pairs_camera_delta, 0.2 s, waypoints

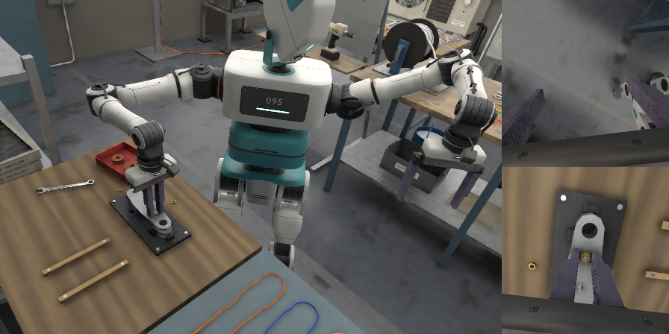R -275 126 1063, -9 79 61, -71 37 -59, 19. L 458 83 954, -9 79 61, -99 -14 3, 128. Base. Camera 845, 9 -79 -61

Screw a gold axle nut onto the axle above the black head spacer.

R: position x=+0 y=+0 z=+0 rotation rx=+2.6 ry=-21.7 rz=-16.8 | L: position x=+0 y=+0 z=+0 | base forward=+0 left=+0 turn_left=+0.0
